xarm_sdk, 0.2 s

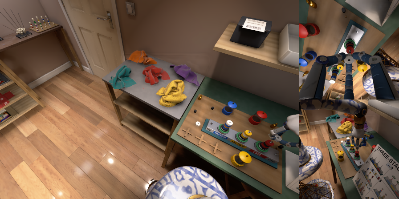R 470 -149 166, 0 2 -100, -100 5 0, 20, tips 0 -18 146, 16 9 145, -17 9 146. Base. Camera 4 192 682, 53 34 -78, 54 -84 0
arm.set_servo_cartesian([470.4, -149.1, 166.3, -179.8, 1.1, -92.7])
arm.set_gripper_position(122)
arm.move_thumb(0.0, -17.6, 145.7)
arm.move_index(15.9, 9.0, 145.4)
arm.move_middle(-16.5, 9.2, 145.8)
base.move(0.0, 0.0, 0.0)

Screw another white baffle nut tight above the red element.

arm.set_servo_cartesian([468.5, -151.5, 150.1, -179.7, 1.2, -92.7])
arm.set_gripper_position(34)
arm.move_thumb(0.0, -8.8, 141.1)
arm.move_index(4.9, 4.0, 140.4)
arm.move_middle(-4.2, 1.9, 139.2)
